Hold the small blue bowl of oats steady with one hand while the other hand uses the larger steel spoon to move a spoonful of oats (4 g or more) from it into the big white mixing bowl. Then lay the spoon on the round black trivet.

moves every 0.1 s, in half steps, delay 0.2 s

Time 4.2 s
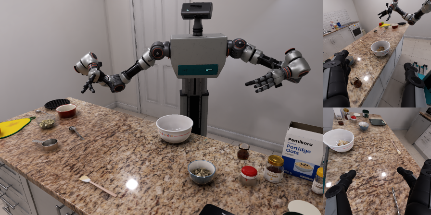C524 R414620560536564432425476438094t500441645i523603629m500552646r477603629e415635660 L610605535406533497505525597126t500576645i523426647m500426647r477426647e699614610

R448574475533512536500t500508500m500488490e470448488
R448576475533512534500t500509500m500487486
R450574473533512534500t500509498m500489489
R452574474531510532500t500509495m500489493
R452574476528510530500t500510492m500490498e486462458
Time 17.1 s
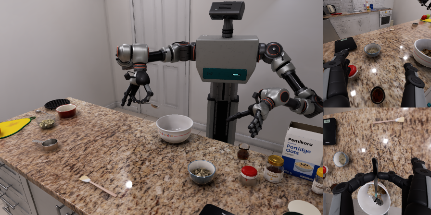C524 R474613501496591460415518550004t500486629i523584642m500508630r477585642e451585599 L582634484419539457457510590126t500576645i523426647m500426647r477426647e697645549

R547498435485532510500i500502499m500497499r500502499 L458538486503478504500
R547504433485532510500i500503499r500502499 L458538486501476504500e422540533
R549512433488532512500i500503498r500503498 L456538486501476504500
R549520433488532512500i500503498r500504498 L456540486501478504500
R547528433488530514500i500503498r500503498 L458538486501480504500
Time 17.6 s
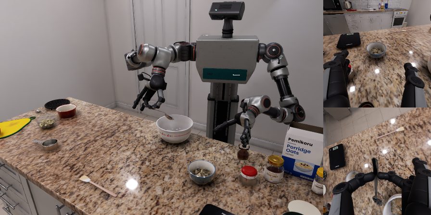C524 R487612482475584451432521570004t500486629i523586641m500508630r477586641e462581582 L570645480429538441439506579126t500576645i523426647m500426647r477426647e676659556

R546534435490528514500 L460536485501482504500
R544536439492528513500 L464534485501482504500
R540538442494528513500 L466534487501484504500
R537540446494524513500 L466532489499484504500
R536538451496522513500 L470528488499486504500
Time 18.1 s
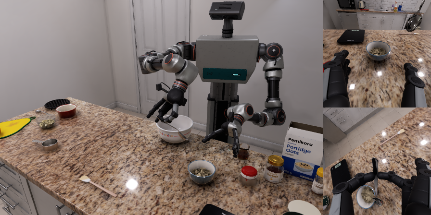C524 R499619464452575454452522585004t500486629i523590639m500508630r477589639e485581563 L559655476439536430425503566126t500576645i523426647m500426647r477426647e655666566

R527530464497518510500 L477520491501490504500
R517522477499510506500e566496479 L485512494500494502500e477498507
R507512491499504504500 L494506499e492500501
Le498500500
hold
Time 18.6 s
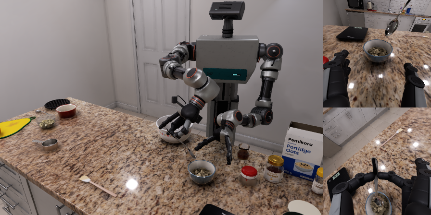C524 R508628453437567462466521592004t500486629i523590639m500508630r477590639e511582551 L552662472446535423418500558126t500576645i523426647m500426647r477426647e642667572

Ri500498502r500498501
Ri500496502r500497502 L500504498
R504504497i500496503r500496502 L492512489
R506506497498500502500i500497502r500497502 L483520478
R506510499499498506500 L475526467
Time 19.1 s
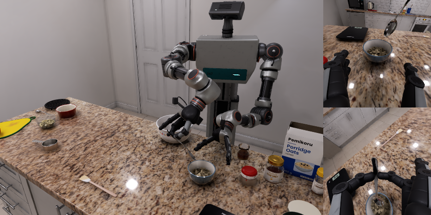C524 R508628453436567461466521592004t500486629i523589640m500508630r477588640e511582552 L552662472446535423418500558126t500576645i523426647m500426647r477426647e642667572

R506514499499498508500 L470528462e469482480
R506514499497498508500e508498499 L468522460e466478474
R508514499497498506500e508496499 L470518460e464476475
R508512499499498506500 L472512461e464474477
R508512499499498508500 L477506465e469476478
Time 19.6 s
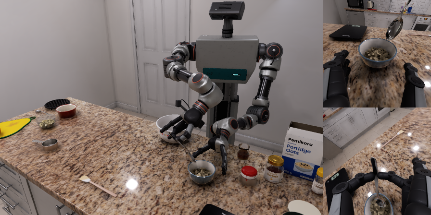C524 R509631452433562459464521591004t500486629i523586642m500508630r477585641e513583551 L545668463446535423418500558126t500576645i523426647m500426647r477426647e634662567

R508512499497498508500 L480504471e473478482
R508514501497498506500e508500499 L483504476e475480483
R506510501499498504500e508496499 L488500484e482484488
R504506499501498504500e508496499 L492500489e489490491
R502502500 Le495494497
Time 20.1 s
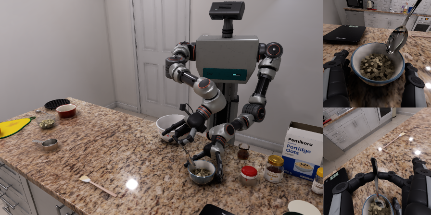C524 R511635452430556456461520590004t500486629i523586642m500508630r477585642e516584550 L538671454446535423418500558126t500576645i523426647m500426647r477426647e625655561

hold
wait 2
Lt500497500i500503500m500503500r500503500
Lt500492500i500509500m500509500r500509500
Lt500488500i500512500m500512500r500512500
Lt500489500i500511500m500511500r500511500
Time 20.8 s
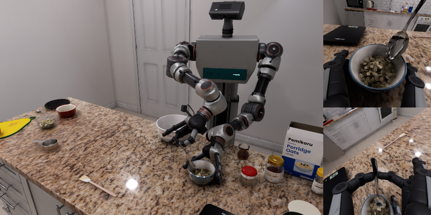C524 R512635452429556456460519589004t500486629i523586642m500508630r477585642e517584550 L537671453446535423418500558126t500575645i523427647m500427647r477427647e624654560

Lt500491500i500511500m500511500r500511500
Lt500493500i500511500m500511500r500511500
Lt500494500i500498500m500510500r500510500
Lt500492502i500505501m500503501r500503501
Lt500476503i500514502m500509501r500508501
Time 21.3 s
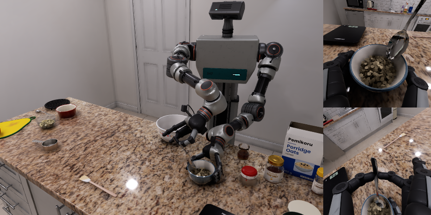C524 R512635452429556456460519589004t500486629i523586642m500508630r477585642e517584550 L537671453446535423418500558100t500562645i523441647m500444647r477445647e624654560

Lt500464501i500523501m500517501r500514501
Lm500519501
Lt500463496i500529499m500526499r500516498
L500498500
Lt500464497i500530500
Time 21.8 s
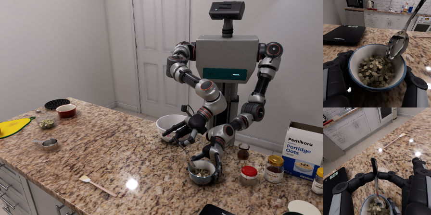C524 R512635452429556456460519589004t500486629i523586642m500508630r477585642e517584550 L537671453446535423418500558096t500557646i523440646m500444647r477452647e624654561

Li500529500r500514499
hold
hold
hold
L500496500
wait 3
R502512502494502501500
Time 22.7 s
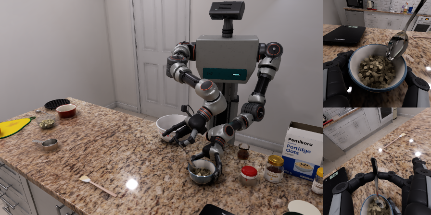C524 R512635452429556456460519589004t500486629i523586642m500508630r477585642e517584550 L537670453446535423418500558096t500558645i523440646m500444647r477452647e624654560

R505524503490504501500
R504528501494504499500
R502528502
R500530502499500496500
R496530501501500492500 L500498502
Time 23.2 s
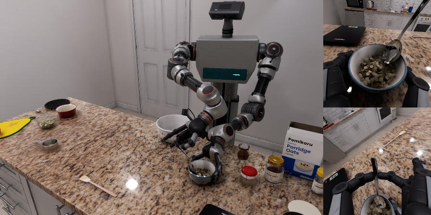C524 R512641452428554456462523590004t500486629i523586642m500508630r477585642e518587550 L537670453446535423418500558096t500558645i523440646m500444647r477453647e624654560

R492532501500500484500
R492534501499500476500
R492534501500498472500r500499501
R494532501500498468500r500498501
R498530500500500468500
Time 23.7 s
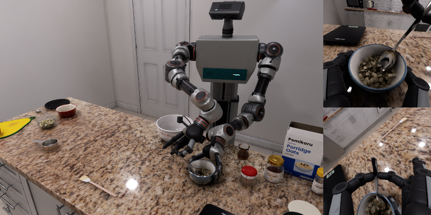C524 R511650452439565455466530589004t500486629i523586642m500508630r477585642e513591552 L537671453446535423418500558096t500558645i523440646m500444647r477452647e624654560

R500528500500500470500r500500499
R502526500500500472500i500501499r500503498
R504524501500500472500i500502499r500504498
R504520501498500472500
R502516500498498472500i500499500r500501500
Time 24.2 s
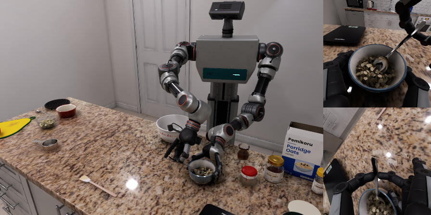C524 R511658452460580456477538590004t500486629i523586641m500508630r477586641e505595554 L537670453446535423418500558096t500558645i523440646m500444647r477452647e624654560

R498512500500498472500i500499500r500498501
R496508501500500472500 Lt500461496m500526499r500517499
R494510501498500472500i500499501
R490512501498500472500
R484510500498500472500
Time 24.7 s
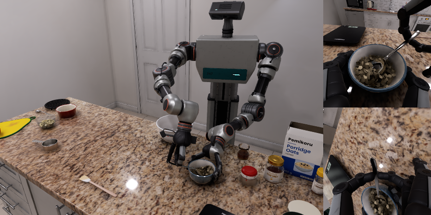C524 R512662452482588455487543589004t500486629i523586641m500508630r477585642e499600557 L537670453446535423418500558096t500558645i523440646m500444647r477453647e624654560

R482508500498498474500
R480504501499500478500
R482500502500500482500
R486496502500500484500
R488494502500500484500
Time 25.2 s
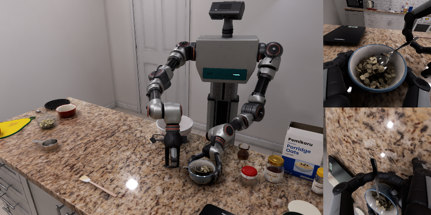C524 R508664452501589455497545589004t500486629i523585642m500508630r477585642e495603560 L537670453446535423418500558096t500558645i523440646m500444647r477453647e624654560

R490490499500500486500
R492488501499500490500
R496492501
hold
hold
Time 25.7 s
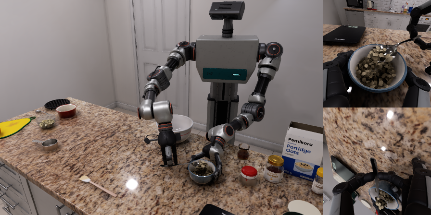C524 R505662452511588455502545589004t500486629i523585642m500508630r477585642e493604561 L537670453446535423418500558096t500558645i523440646m500444647r477453647e624654560

hold
hold
hold
hold
R496488503502498498500
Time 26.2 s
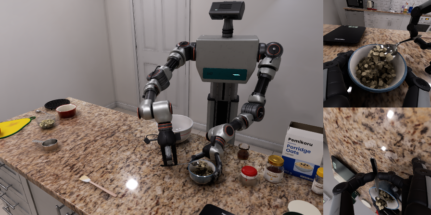C524 R505662452511588455502545589004t500486629i523585642m500508630r477585642e493604561 L537670453446535423418500558096t500558645i523440646m500444647r477453647e624654560

R492476503504498497500
R485462508506496499500
R478454515506492499500
R469454524506484499500
R460460534506476499500
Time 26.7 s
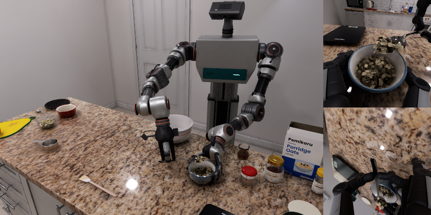C524 R502655454514590458499542591004t500486629i523585642m500508630r477585642e491600561 L537670453446535423418500558096t500558645i523440646m500444647r477453647e624654560

R461466538506470499500
R467476539504466499500i500500499r500499501
R479486537502464500500i500501499r500499500
R489492536500462500500r500501500
R497494535500462500500i500502499r500502499
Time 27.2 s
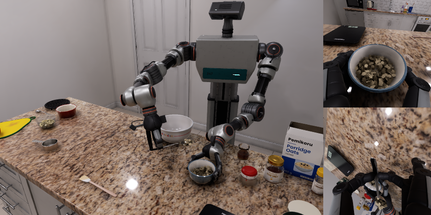C524 R493647464524591467473539588004t500486629i523584642m500508630r477585642e482598566 L537670453446535423418500558096t500558645i523440646m500444647r477453647e624654560

R503496536500464500500i500503498r500504498
R507496537500464500500i500504498r500503498
R509498537500464500500r500503498
R511498537500464500500i500502499
R515498538500462500500
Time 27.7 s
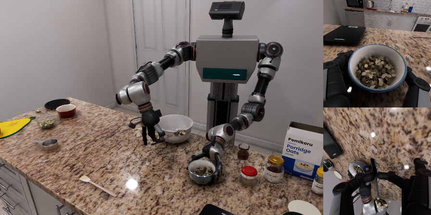C524 R494646474533591477444539573004t500486629i523589639m500508630r477589640e477599570 L537670453446535423418500558096t500558645i523440646m500444647r477453647e624654560

R517500538500462502500
R519500538498464500500i500501499r500501499
R521500537498464500500
R522500539500464500500
R524500541500464500500
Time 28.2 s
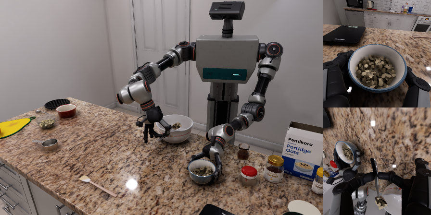C524 R499646484538592488421539548004t500486629i523590639m500508630r477590639e473601574 L537670453446535423418500558096t500558645i523440646m500444647r477453647e624654560

R526500541498462498500i500498501r500498501
R526500543498462498500i500496503r500496503
R526500545498464500500
R529500546496464499500i500496502r500496502
R529500548494466499500i500498501
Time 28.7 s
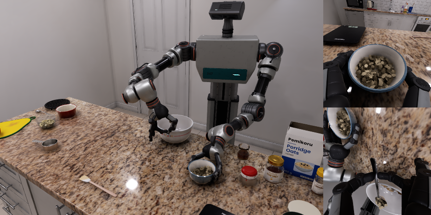C524 R506646496540592500410539517004t500486629i523588640m500508630r477587640e470604578 L537670453446535423418500558096t500558645i523440646m500444647r477453647e624654560

R522494545484476500500r500499500
R515488538474484500500i500502499r500502499
R508480529469492498500i500503498r500504498e462518558
R502476518465498499500i500503498r500504498
R500474512464500499500i500503498r500503498
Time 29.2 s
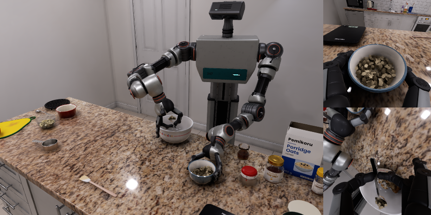C524 R511644507540591491409539490004t500486629i523587641m500508630r477587641e461608589 L537670453446535423418500558096t500558645i523440646m500444647r477453647e624654560

R499474510465500499500r500502499
R500476512465500499500
R498478514464500499500
R499478518463500497500
R501480520463498497500
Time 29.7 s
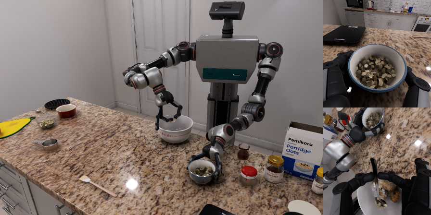C524 R511637510540582460409534477004t500486629i523589639m500508630r477590639e452609605 L537670453446535423418500558096t500558645i523440646m500444647r477453647e624655560

R501480524464498499500
R500480528464500499500
R498482531464500499500
R498486533463498497500
R499488535463498497500
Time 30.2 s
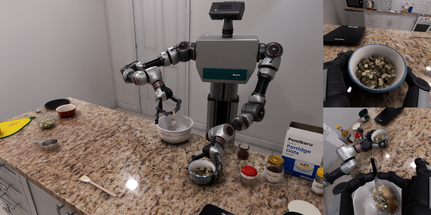C524 R511631516542563435409525466004t500486629i523589639m500508630r477590639e446610625 L537670453446535423418500558096t500558645i523440646m500444647r477453647e624655560

R501488534464500499500
R501490534464500499500
R501492534464500499500t500504498i500501499m500496499r500501499
R501496534463498497500
R503496534463498497500e496464541
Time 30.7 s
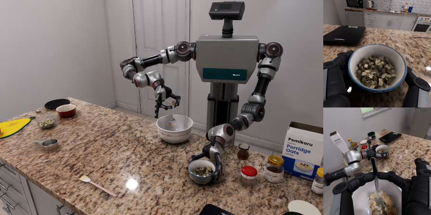C524 R510628524543539419410514460004t500486629i523590639m500508630r477590639e443606641 L537670453446535423418500558096t500558645i523440646m500444647r477453647e624655560

R498498529469502498500e491454521
R497498523476500499500
R501498520480498499500
R503500520482498499500i500500501r500499501
R501502520482500499500i500498502r500498502
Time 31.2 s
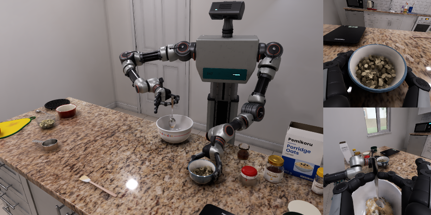C524 R510626532544512411410502456004t500486629i523590638m500508631r477591638e442595652 L537670453446535423418500558096t500558645i523440646m500444647r477453647e624654560

R500500516486500500500i500496503r500496503
Ri500497502
Ri500498501r500498501
hold
R500500500i500498501r500499500
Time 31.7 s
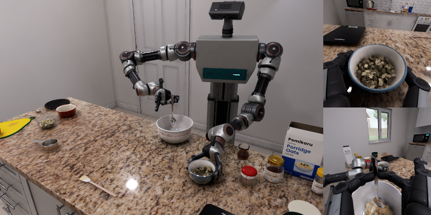C524 R510626536544504410410498456004t500486629i523588640m500508631r477587641e442595653 L537670453446535423418500558096t500558645i523440646m500444647r477453647e624654560

R500494500502500500500i500498501r500498501 Lt500476500i500518501m500516500r500511499
R500482500512500500500 Lt500496500i500503500m500503500r500502500
R500474500520500501500 Lt500501500i500499500m500499500r500499500
R500474502520500501500i500498501r500498501 Lt500501500i500499500m500499500r500499500
R502474502518500501500 Lt500501500i500498500m500498500r500498500
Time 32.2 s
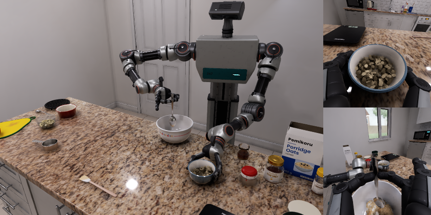C524 R510624535544509411410501456004t500486629i523586641m500508631r477585641e442594654 L537670453446535423418500558099t500559644i523439646m500443646r477452647e624654560

R502476500518500501500r500499500 Lt500502500i500498500m500498500r500498500
R500474500522500501500e498478498 Lt500506500i500493500m500493500r500489500e500502500
R498468498530498500500e497478494 Lt500512500i500489500m500489500r500482499e500500498
R500468498536498501500 Lt500512501m500490501r500474497
R502474498538500501500 Lt500507502i500495501m500492501r500484499
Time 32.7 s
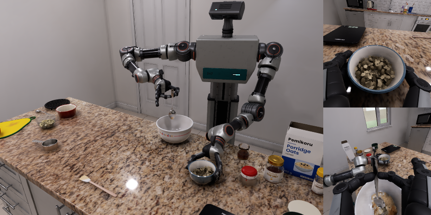C524 R510616535544531416410510457004t500486629i523584642m500508631r477584642e441587655 L537670453446534423418500558113t500566644i523431646m500435646r477440647e624654560

R497484496538500501500i500501499r500502499 Lt500504501m500495500r500493500
R489492495537500503500i500503498r500503499 Lt500503500r500501501
R481496495537500503500i500504498r500504498 L503502504r500502501
R471498492538500501500i500504498m500495498r500504498 L508500511
R458504490538500501500i500503498 L513498520
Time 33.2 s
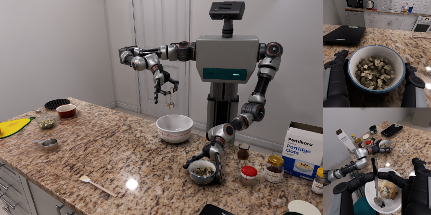C524 R508613535543559432410523463004t500486629i523586641m500508631r477587641e441587646 L538670453446535423418500558126t500575645i523426647m500426647r477425646e625655561

R446508487539500503500i500502499 L520498529
R435514485539500503500 L527496537
R423520482537500503500 L532492542t500499500e542530526
R411530482537500503500i500501499r500501499 L535486548e546530528
R404538481535500503500 L535480552e545528530
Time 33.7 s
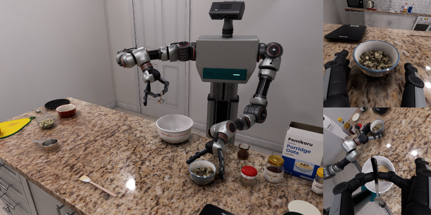C524 R492616532542580458410534474004t500486629i523590639m500508631r477589639e441589633 L544669462446535423418500558126t500576645i523426647m500426647r477426647e632661567

R415540482529500502500 L535470550e542524526
R435534485520502501500 L533456546e537518519
R458524492512502502500 L527442537e525508507
L517428522e511498490
L508418513e499490476
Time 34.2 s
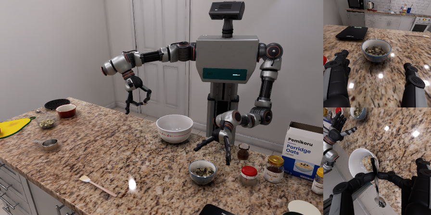C524 R473625528542588478410539482004t500486629i523591638m500508631r477590638e443590622 L553659475446535423418500558126t500575645i523426647m500426647r477426647e643667573

R500502500500500502500i500498501r500499501 L505416507e492486471
Ri500496503m500496498r500497502 L502424502e488484471
Ri500495503r500496503 L500442500e487486476
Rr500496502 L500466500e492490485
R500498500r500497502 L500484500e495496495
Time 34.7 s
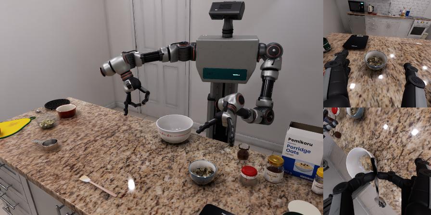C524 R472626528541588478409538482004t500486629i523589639m500508631r477589639e443590622 L554640477446535423418500558126t500575645i523426647m500426647r477426647e642664567

Le498498498
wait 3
Ri500499501r500499500
R500500500 L500502500
hold
L500502500
